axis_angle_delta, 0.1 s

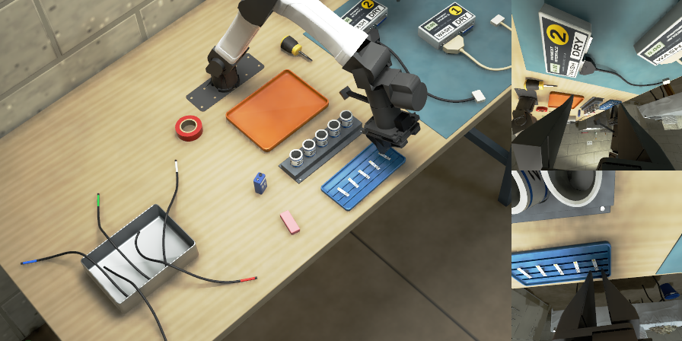R 482 -196 35, 34 2 -94, -11 99 -2, 16. L 220 73 129, 32 -51 -80, 93 31 17, 75. Camera 1232 -1024 1538, -49 32 -81, 66 75 -10

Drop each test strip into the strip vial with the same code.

right position: 0.0 0.0 -0.3; rotation: 0.45 -0.68 -0.58 0.5
